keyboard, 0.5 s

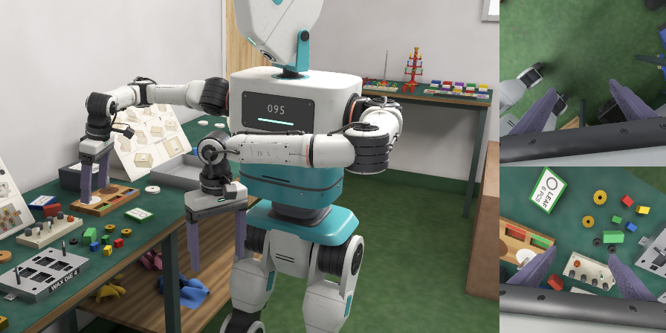R -439 573 1343, -17 99 2, -15 0 -99, 100. L -64 582 994, 1 100 0, -86 1 -52, 100. Base. Camera 696, 0 34 94, 100 -1 0

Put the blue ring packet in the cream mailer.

R> a107 f8 w87 L> a89 f12 w16 e13
